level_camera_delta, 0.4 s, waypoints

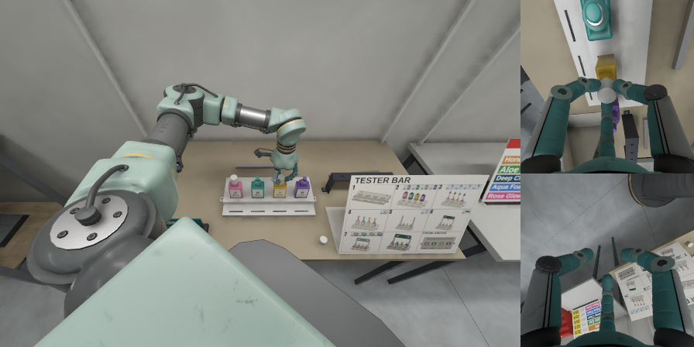R 552 298 -112, 0 100 0, -46 0 89, 44, tips 0 -30 147, 26 15 146, -26 16 147. L 78 545 439, -2 100 0, -38 -1 92, 20, tips 0 17 145, 16 -9 146, -16 -10 145. Base. Head 38 50. Camera 1517, 0 76 65, 100 0 0

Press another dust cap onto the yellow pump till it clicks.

R500500500500499500499i500500500m500500500 L499497500500500500485t500485492i481510490m518512489 B500500499
